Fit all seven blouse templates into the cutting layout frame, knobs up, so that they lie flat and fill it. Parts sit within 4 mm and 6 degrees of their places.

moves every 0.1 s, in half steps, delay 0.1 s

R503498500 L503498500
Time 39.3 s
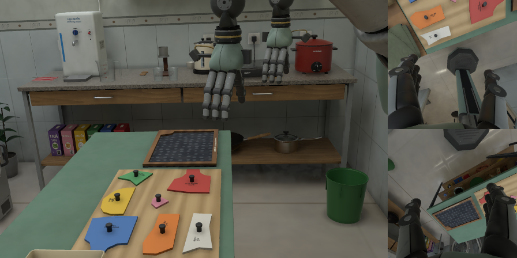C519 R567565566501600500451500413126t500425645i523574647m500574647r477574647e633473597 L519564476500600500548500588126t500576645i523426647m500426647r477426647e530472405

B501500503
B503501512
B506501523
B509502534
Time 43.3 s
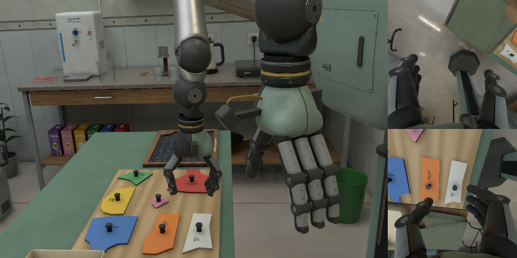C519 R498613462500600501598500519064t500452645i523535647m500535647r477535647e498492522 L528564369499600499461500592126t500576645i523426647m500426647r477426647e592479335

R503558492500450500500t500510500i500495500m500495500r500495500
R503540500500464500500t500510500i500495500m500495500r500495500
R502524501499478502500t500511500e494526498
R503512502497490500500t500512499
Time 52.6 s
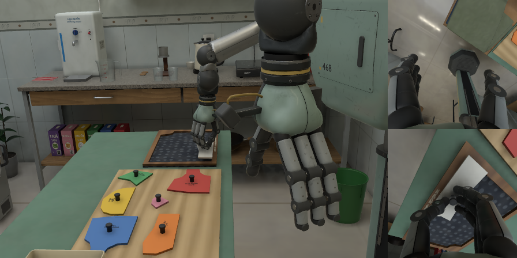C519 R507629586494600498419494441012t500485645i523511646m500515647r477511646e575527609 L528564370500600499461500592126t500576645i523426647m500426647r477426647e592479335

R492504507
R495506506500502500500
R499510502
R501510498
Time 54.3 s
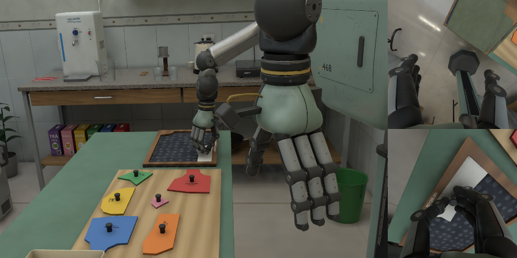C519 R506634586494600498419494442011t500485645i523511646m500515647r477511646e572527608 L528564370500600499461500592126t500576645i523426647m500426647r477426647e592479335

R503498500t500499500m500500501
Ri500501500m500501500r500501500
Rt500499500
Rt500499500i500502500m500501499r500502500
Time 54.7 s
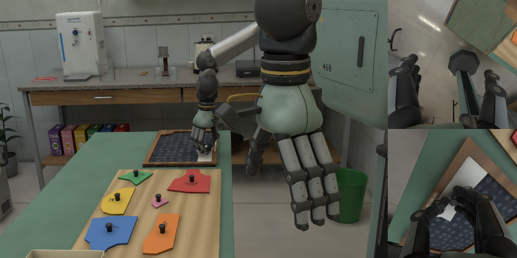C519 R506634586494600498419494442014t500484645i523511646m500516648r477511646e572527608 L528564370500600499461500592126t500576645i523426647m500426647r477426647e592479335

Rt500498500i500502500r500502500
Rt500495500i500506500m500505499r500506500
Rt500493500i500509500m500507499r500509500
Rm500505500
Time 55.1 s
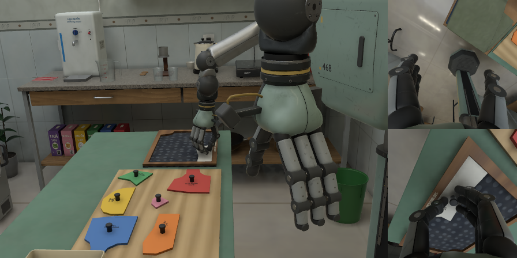C519 R506634586494600498419494442021t500481645i523516646m500520646r477516646e572527608 L528564370500600499461500592126t500576645i523426647m500426647r477426647e592479335

Rm500502500
Rm500499500
hold
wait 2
R503486500t500497500i500504500m500503500r500504500
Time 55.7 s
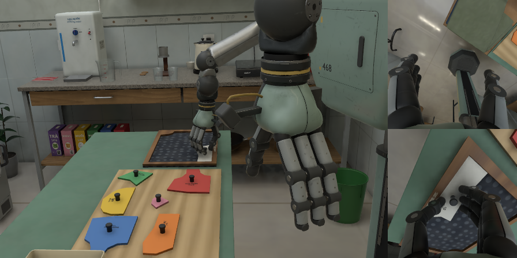C519 R506634586494600498419494442027t500477645i523521646m500521646r477521646e572527608 L528564370500600499461500592126t500576645i523426647m500426647r477426647e592479335

R502470497
R499454484500498500500
R494444465
R485452434500496500500
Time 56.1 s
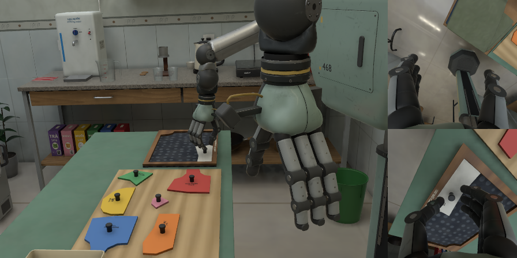C519 R506626584494600498419494441032t500474645i523524646m500524647r477524646e574527608 L529564370500600499461500592126t500576645i523426647m500426647r477426647e592479335

R477470405501494498500
R473486389500492497500
R472494384500492497500
R476496386501492498500
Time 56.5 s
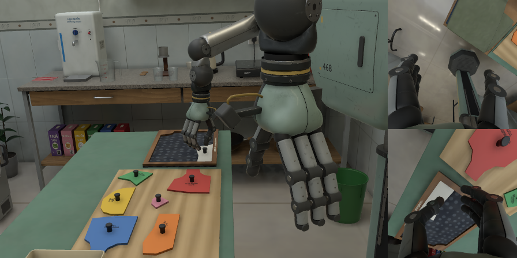C519 R500621560496600498423496437032t500474645i523525646m500524647r477525646e556526606 L528564370500600499461501592126t500576645i523426647m500426647r477426647e592479335

R476496386501490498500
R476496386498490499500e385492450
R474498385498490499500e386490439
R473498387501488498500e387490427
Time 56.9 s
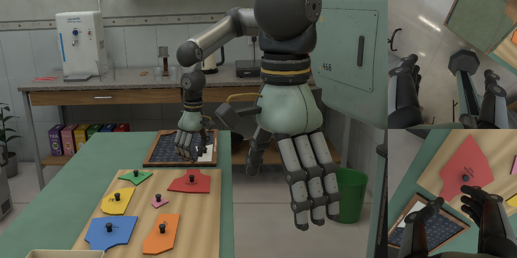C519 R495621537497600498427497432032t500474645i523525646m500524647r477525646e538525598 L528563370499600499461501592126t500576645i523426647m500426647r477426647e592479335

R473498387501488498500e392494418
R473496387501490498500
R474498385500490497500
R474498385498488499500e420484397 Le497500500
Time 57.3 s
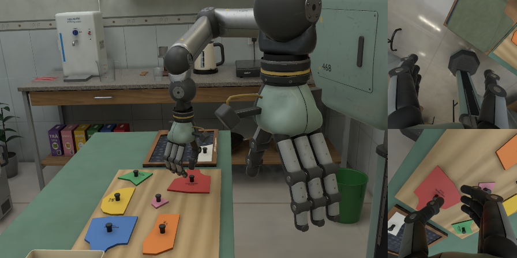C519 R489621509499600499433499425032t500474645i523525646m500524647r477525646e510524575 L528564370500600499461500592126t500576645i523426647m500426647r477426647e592479335

R473498387500490500500e429476389
R470496387500490500500e440486387 Le499496502
R473496389500490500500
R473500389500492500500
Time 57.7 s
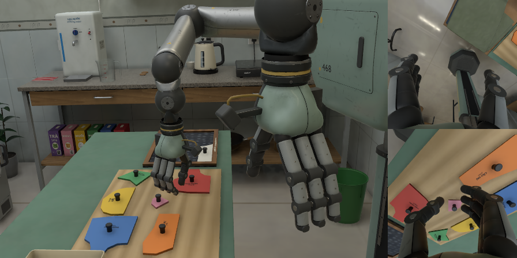C519 R484621486500600500439500421032t500474645i523525646m500524647r477525646e499521556 L528564370499600499461500592126t500576645i523426647m500426647r477426647e593479335

R474504392500492500500e470498384
R478510406500494500500e480490394
R483516427500496500500e488498416
R489522459e494508448
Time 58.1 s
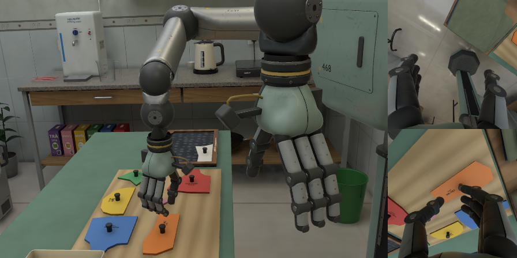C519 R479623464501600500443501418032t500474645i523525646m500524647r477525646e493520532 L528564369500600499461500592126t500576645i523426647m500426647r477426647e593479335

R495522486e497512478
R500514500e499514494
R503506502e500508497
hold
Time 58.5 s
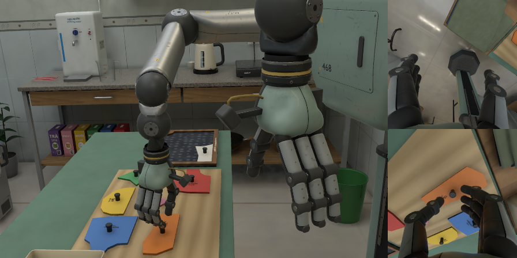C519 R478627460502600500443501418032t500474645i523525646m500524647r477525646e492522525 L529564370500600499461500592126t500576645i523426647m500426647r477426647e593479335

hold
hold
hold
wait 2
R499498504
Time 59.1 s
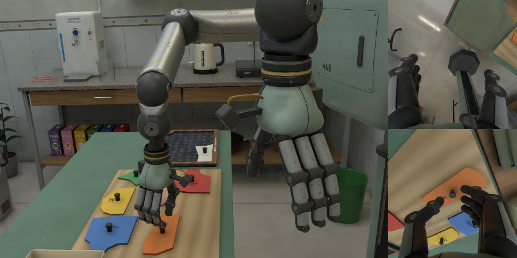C519 R478627460501600500443501418032t500474645i523525646m500524647r477525646e492522525 L529564370499600499461500592126t500576645i523426647m500426647r477426647e593479335

hold
hold
hold
R502506504
R501512506
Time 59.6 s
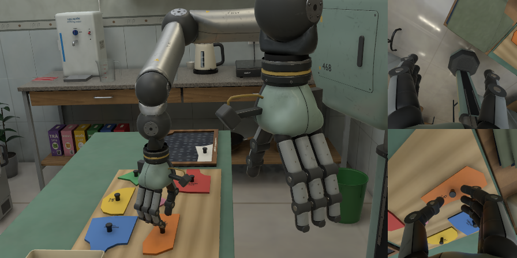C519 R478627460501600500443501418032t500474645i523525646m500524647r477525646e492522525 L529564369499600499461500592126t500576645i523426647m500426647r477426647e593479335

R501522506
R500530503499500502500
R502526501
R502516501
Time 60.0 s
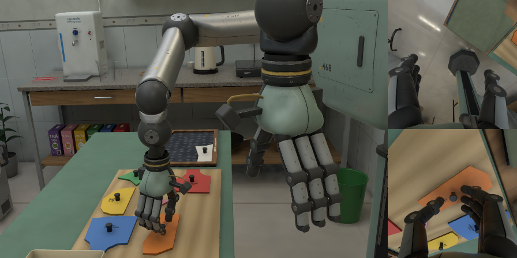C519 R477633460501600500443500418032t500474645i523525646m500524647r477525646e492526524 L528564370499600499461500592126t500576645i523426647m500426647r477426647e593479335

hold
R503502502
hold
hold
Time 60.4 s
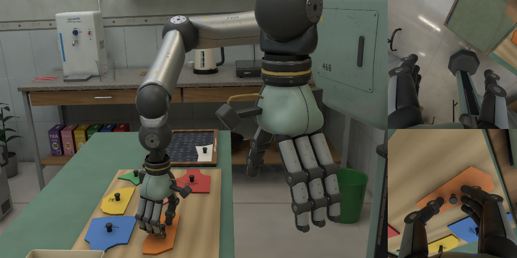C519 R478634460501600500443500418032t500474645i523525646m500524647r477525646e492527524 L529564369499600499461500592126t500576645i523426647m500426647r477426647e593479335

Rt500502500i500499500m500498500r500499500
Rt500505500i500496500m500495500r500496500
Rt500509500i500492500m500492500r500492500
Rt500511500i500490500m500489500r500490500
Rt500505500i500490500m500495500r500490500
Rt500505500i500496500m500495500r500496500
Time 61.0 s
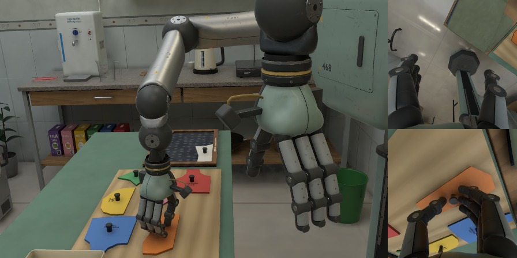C519 R478634460501600500443500418016t500482645i523517646m500516647r477517646e492527524 L529564369499600499461500592126t500576645i523426647m500426647r477426647e593479335

Rt500501500i500501500m500499500r500501500
Rt500504498i500501499m500497499r500501499
R502496501t500506498i500499500r500499500
R502488501t500505498
R502478501i500498500m500496499r500498500
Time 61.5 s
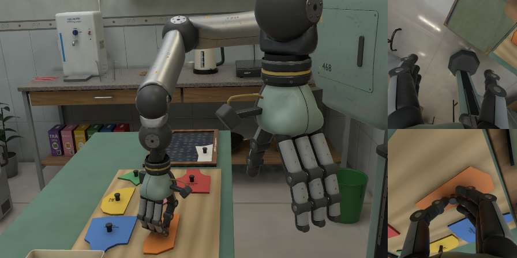C519 R478634460501600500443500418013t500485645i523515646m500515647r477515646e492527524 L529564370499600499461500592126t500576645i523426647m500426647r477426647e593479335

R502466501t500504499m500495499
R500456503m500494498
R500460503
R503474502i500499500r500499500
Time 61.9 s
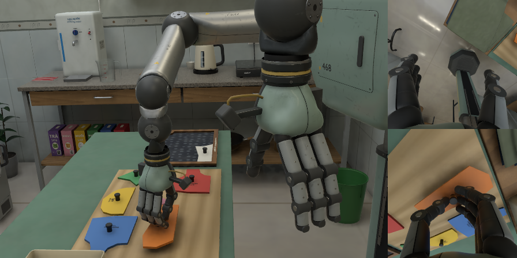C519 R478628460501600500443500418012t500486644i523513646m500515647r477513646e492523526 L529564369499600499461500592126t500576645i523426647m500426647r477426647e593479335

R502486501m500494498
hold
Rt500504499
hold
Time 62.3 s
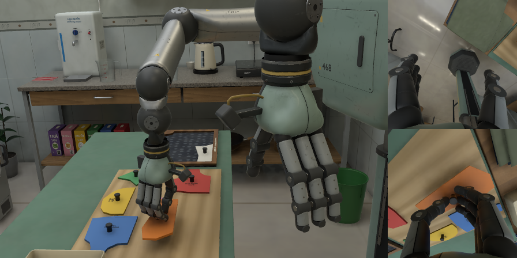C519 R477624460501600500443500418011t500486645i523512646m500515647r477512646e492521527 L529564369499600499461500592126t500576645i523426647m500426647r477426647e593479335

hold
hold
R503488510
R506478522e502482517
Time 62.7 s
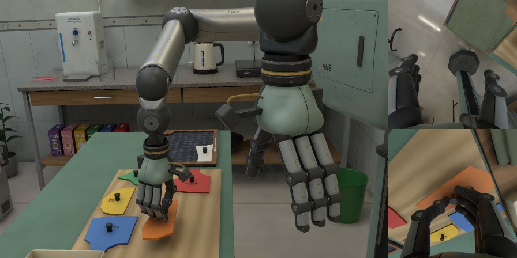C519 R478624461501600500443500418011t500486645i523512646m500515647r477512646e492521527 L529564369499600499461500592126t500576645i523426647m500426647r477426647e593479335

R512476547e506480542
R517480573498500499500e512486574
R521488598e520492593
R523492615e530492606
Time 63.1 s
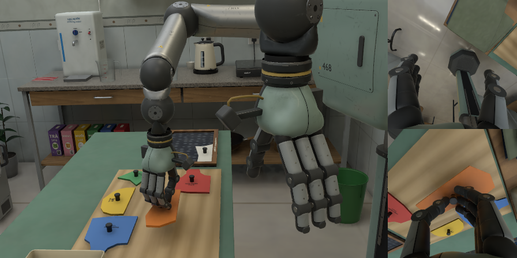C519 R479620470501600499443500418011t500486645i523512646m500515647r477512646e494518537 L529564369500600500461500592126t500576645i523426647m500426647r477426647e593479335

R527498621e538500609
R527498621500502500500e548502609
R525500619e556500602
R527500621e565506599
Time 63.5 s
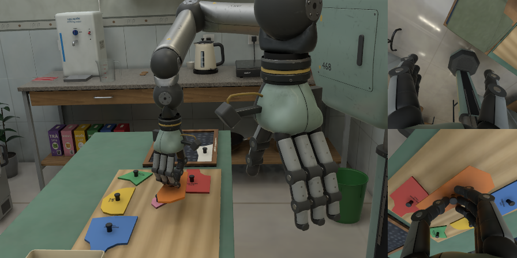C519 R484619496500600499443499418011t500486645i523512646m500515647r477512646e502517562 L528563370499600499461500592126t500576645i523426647m500426647r477426647e592478335

R525498619e573508595
R526500618e581512592
R526500618500502500500e589514585
R526498618e593516576
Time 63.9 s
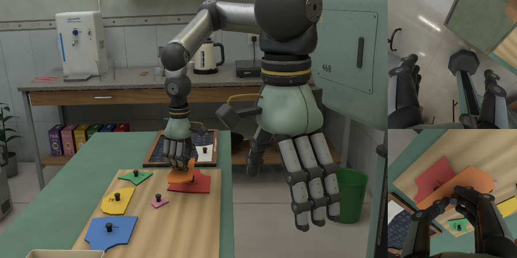C519 R489619526500600499443499418011t500486645i523512646m500515647r477512646e524519589 L529564370499600499461500592126t500576645i523426647m500426647r477426647e593479335

R525498619
R525500619500500500500
R525500616
R525500616
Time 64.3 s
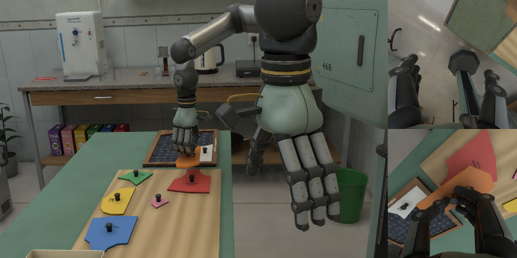C519 R493619549500600498442499418011t500486645i523512646m500515647r477512646e541523600 L529564370500600499461500592126t500576645i523426647m500426647r477426647e592479335

R525500616500502500500
R525500619
R525498619e565502514
R525498619e552482511
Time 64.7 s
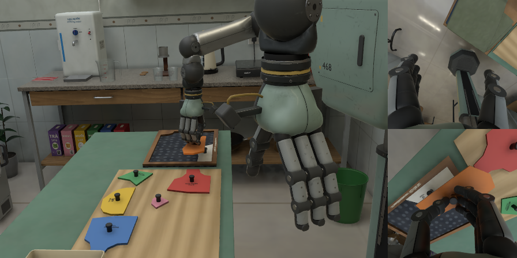C519 R498620579500600497441498419011t500486645i523512646m500515647r477512646e565528607 L529564370499600499461500592126t500576645i523426647m500426647r477426647e592479335

R526498622i500499500m500493498r500499500e542472507
R524498618503502500500e528476503
R524502618e517480500
R524510614e509488502
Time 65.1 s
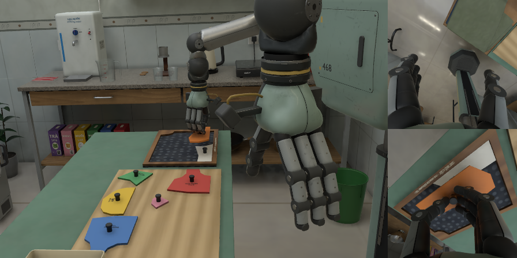C519 R502620603500600497441498419011t500486645i523512646m500515647r477512646e571524608 L528564370499600499461500592126t500576645i523426647m500426647r477426647e592479335

R520526593502500501500e497498500
R515540566
R509540534
R504532511
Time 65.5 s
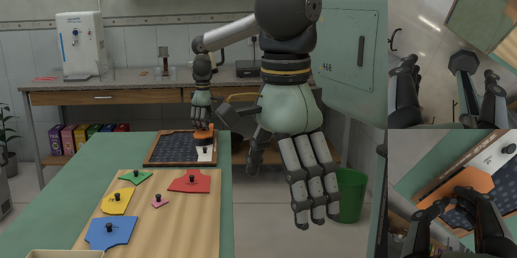C519 R506626623500600497441498420011t500486645i523511646m500515647r477511646e571522608 L528563370499600499461500592126t500576645i523426647m500426647r477426647e592479335

R501516498
hold
hold
hold
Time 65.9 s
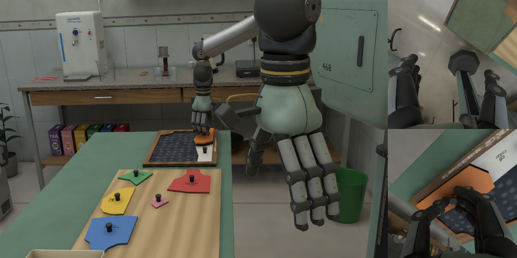C519 R506630625500600498441498420011t500486645i523511646m500515647r477511646e569523608 L528564370500600499461500592126t500576645i523426647m500426647r477426647e592479335

hold
hold
hold
R502496497
R502496494
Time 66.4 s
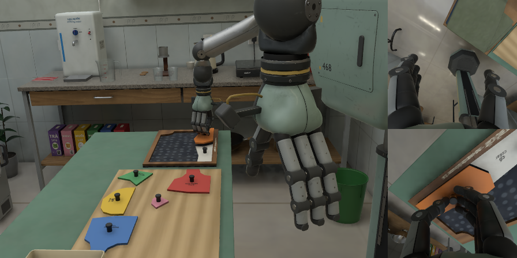C519 R506630625500600498441498420011t500486645i523511646m500515647r477511646e569523608 L528564370500600499461500592126t500576645i523426647m500426647r477426647e592479335

hold
hold
hold
R501498498
R500500500
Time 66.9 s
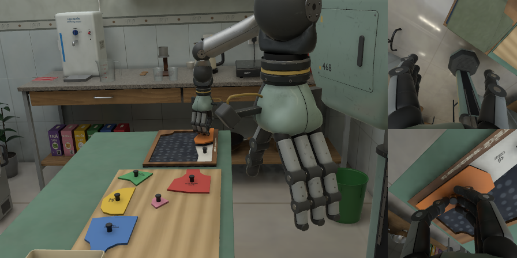C519 R506630624500600498441498420011t500486645i523511646m500515647r477511646e569523608 L528564370500600499461500592126t500576645i523426647m500426647r477426647e592479335

R500504500
R501506498
R501506498
R503506500
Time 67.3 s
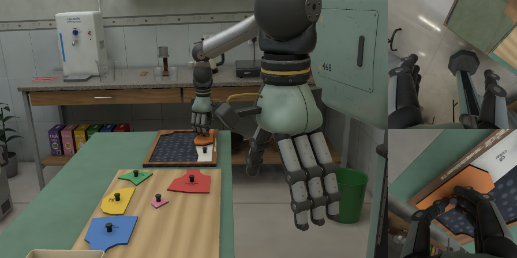C519 R506632624500600498441498420011t500486645i523511646m500515647r477511646e568523608 L528564370500600499461500592126t500576645i523426647m500426647r477426647e592479335

R504506501
R504504501
R504502501
R504502501m500492497
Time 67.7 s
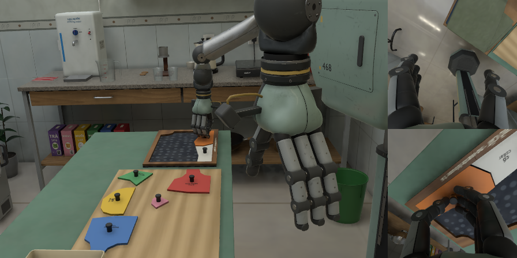C519 R506633625500600498441498420011t500486645i523511646m500515647r477511646e568523608 L528564370500600499461500592126t500576645i523426647m500426647r477426647e592479335

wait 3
Rt500502500m500496499
Rt500499500m500499500
Ri500501500m500501500r500501500
hold
Rt500498500i500502500m500500499r500502500
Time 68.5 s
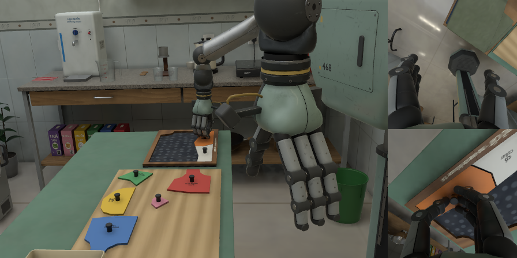C519 R506634625500600498441498420015t500485645i523513646m500518647r477513646e568523608 L528564370500600499461500592126t500576645i523426647m500426647r477426647e592479335

Ri500502500m500500499r500502500
Rt500494500i500506500m500504499r500506500
Rt500492500i500507500m500506499r500507500
Ri500507500m500506499r500507500
Rm500502500r500504501
Ri500502501m500499500
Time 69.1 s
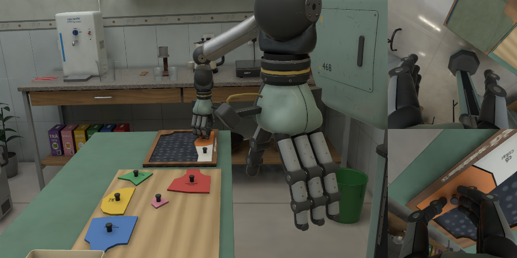C519 R507634625500600498441498420027t500478645i523519646m500523646r477519646e568523608 L528564370500600499461500592126t500576645i523426647m500426647r477426647e592479335

Ri500501501
Rr500501500
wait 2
R501484498t500497500i500503500m500503500r500503500
R501470496r500503500
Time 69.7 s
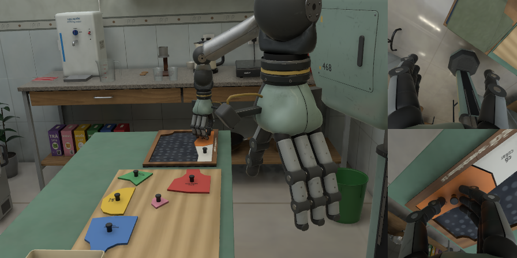C519 R506633625500600498441498420027t500477645i523521647m500522646r477522647e568523608 L528564370500600499461500592126t500576645i523426647m500426647r477426647e592479335

R498452483500498500500
R493442467500494500500
R482452434500488500500
R474470402500480500500e493506502
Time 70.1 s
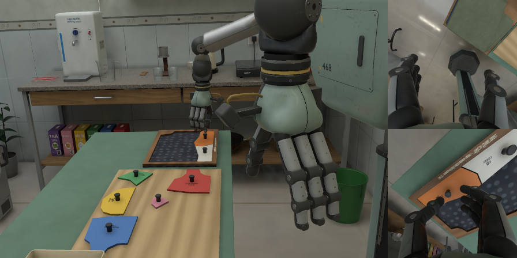C519 R504623617500600498445498417032t500474645i523524647m500524646r477524647e571522608 L529564370499600499461501592126t500576645i523426647m500426647r477426647e592479335

R469484389500474500500
R467494385500470500500
R468498383500466500500
R470498384500466500500
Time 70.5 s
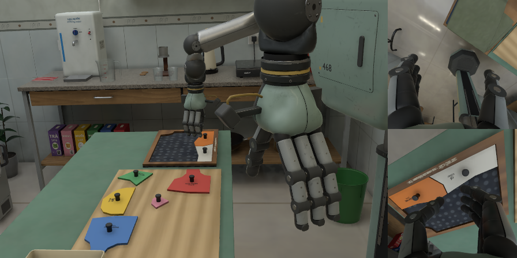C519 R498621595500600499462499408032t500474645i523524647m500524646r477524647e567523608 L528564370500600499461500592126t500576645i523426647m500426647r477426647e592479335

R468496386500464500500
R468496386498462499500
R468498386500460500500
R468498386500460500500
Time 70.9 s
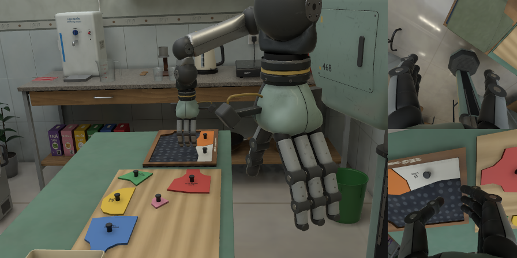C519 R491621570501600499489499401032t500474645i523524647m500524646r477524647e553525605 L528564370500600499461501592126t500576645i523426647m500426647r477426647e592479335

R468496386500460500500
R470498387500460500500e411508455
R468498386500460500500
R466496386500462500500e407498437
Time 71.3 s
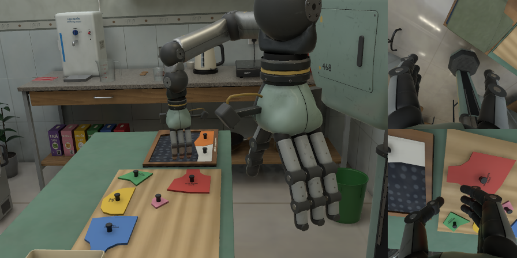C519 R483621541501600499524499403032t500474645i523524647m500524646r477524647e530528593 L528564370499600499461501592126t500576645i523426647m500426647r477426647e592479335

R468498386500466500500e407482427
R468496386499468502500e410470420
R468498390499470502500e418478416
R470502394500472500500e428494410
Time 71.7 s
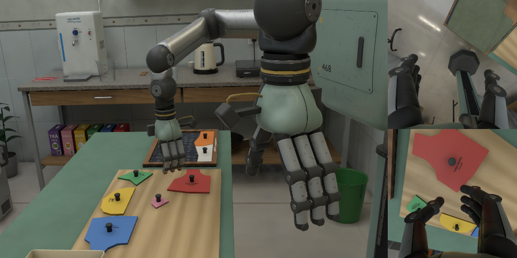C519 R477621519501600499545499411032t500474645i523524647m500524646r477524647e515525580 L528563370499600499461500592126t500576645i523426647m500426647r477426647e592479335

R474510405500478500500e441506415
R479518424499484502500e455510431
R490524457499492502500
R498524483
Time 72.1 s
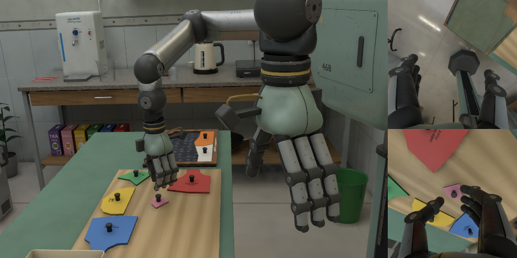C519 R472624500502600500558499419032t500474645i523524647m500524646r477524647e502525563 L528564369500600499461500592126t500576645i523426647m500426647r477426647e592479335

R501514498499498502500
hold
hold
hold
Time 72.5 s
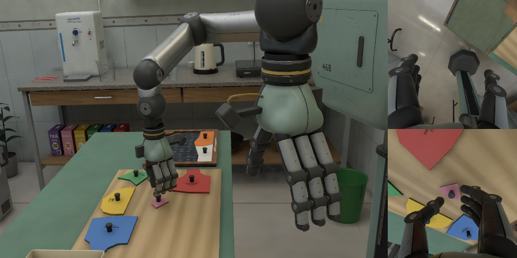C519 R472627499501600499559499419032t500474645i523524647m500524646r477524647e501526560 L529564370499600499461500592126t500576645i523426647m500426647r477426647e593479335

hold
hold
hold
R503500502
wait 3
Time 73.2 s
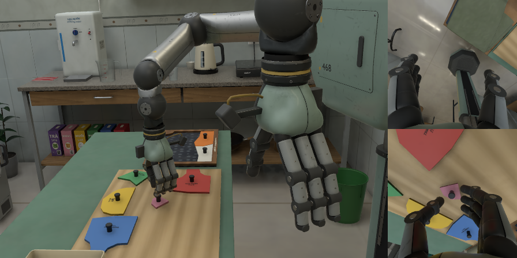C519 R472627499501600499559499419032t500474645i523524647m500524646r477524647e501527561 L529564370499600499461500592126t500576645i523426647m500426647r477426647e593479335

R499504502
R496512502
R498522503
R498528503
R500526503502500501500
